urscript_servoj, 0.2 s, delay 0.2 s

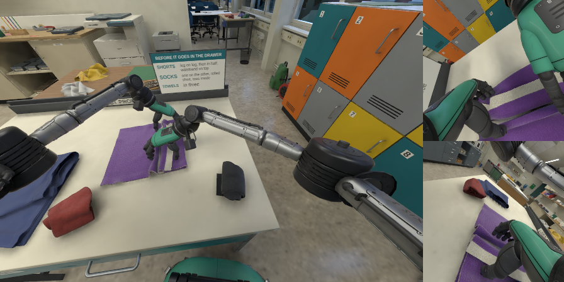R joints 80 0 -80 65 101 -53 -49, 469 225 812, -4 20 -98, -18 96 20, 72, tips 15 4 124, 21 90 125, 4 91 125, -13 91 122, -27 89 109. L joints 80 43 -67 63 93 -73 -51, 625 261 812, -8 15 -99, -42 89 17, 72, tips 15 -3 124, 21 -90 125, 4 -90 125, -13 -91 121, -28 -91 108. Torso joints 187. Base. Head 6 36. Camera 172 9 1232, 68 8 -73, 10 -100 -2
servoj([1.3917, 0.0047, -1.3997, 1.1427, 1.7702, -0.9224, -0.8564]) # right
rq_move(64) # right
set_thumb([0.015, 0.004, 0.124]) # right
set_index([0.021, 0.090, 0.125]) # right
set_middle([0.004, 0.091, 0.125]) # right
set_ring([-0.013, 0.091, 0.122]) # right
set_little([-0.027, 0.089, 0.109]) # right
servoj([1.4013, 0.7465, -1.1628, 1.1025, 1.6255, -1.2709, -0.8823]) # left
rq_move(64) # left
set_thumb([0.015, -0.003, 0.124]) # left
set_index([0.021, -0.090, 0.125]) # left
set_middle([0.004, -0.090, 0.125]) # left
set_ring([-0.013, -0.091, 0.121]) # left
set_little([-0.028, -0.091, 0.108]) # left
set_torso([0.187])
set_base([0.000, 0.000, 0.0000])
set_head([0.0989, 0.6203])

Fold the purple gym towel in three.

servoj([1.3796, 0.0605, -1.3825, 1.1805, 1.7789, -0.9379, -0.8787]) # right
set_index([0.021, 0.091, 0.125]) # right
set_little([-0.028, 0.092, 0.108]) # right
servoj([1.4274, 0.6975, -1.2018, 1.0885, 1.6222, -1.2491, -0.8424]) # left
set_index([0.021, -0.091, 0.125]) # left
set_little([-0.028, -0.093, 0.108]) # left
set_base([0.000, 0.000, 0.0002])
set_head([0.0968, 0.6209])
